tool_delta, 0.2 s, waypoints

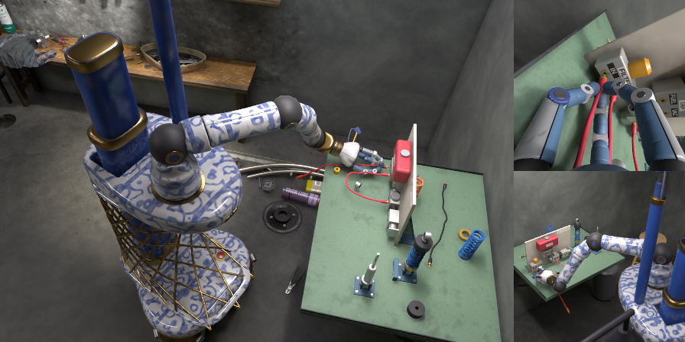R 431 1226 1036, 92 29 -27, -9 -51 -85, 3, tips 0 -8 146, 9 8 146, -6 5 146. Base. Camera 1923, 0 77 64, 100 0 0

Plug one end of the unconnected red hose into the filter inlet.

R502500504500500500524t500523485i471481475m528482474 B500500500
